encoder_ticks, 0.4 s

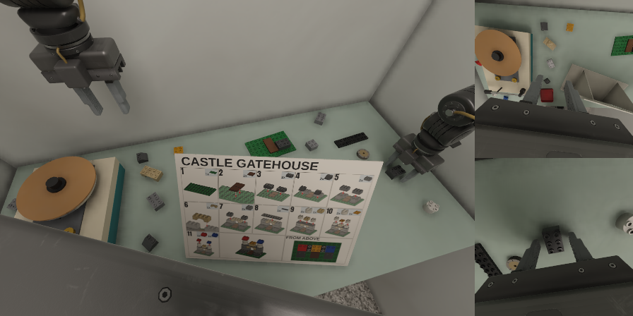R joints 89 36 -119 65 -62 11 -3, 600 -405 20, 0 0 -100, -82 -58 0, 56. L joints 146 49 -123 133 -76 33 5, 379 330 335, 0 0 -100, 30 -95 0, 42. Torso joints 742. Base. Camera 120 16 627, 56 13 -82, 23 -97 0
3060,2457,690,2793,1342,2178,2018,56,3707,2609,654,3561,1186,2427,2108,42,742,0,0,2048

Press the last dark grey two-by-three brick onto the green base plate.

3059,2456,690,2790,1342,2179,2016,0,3706,2609,654,3561,1186,2427,2108,42,742,0,0,2048
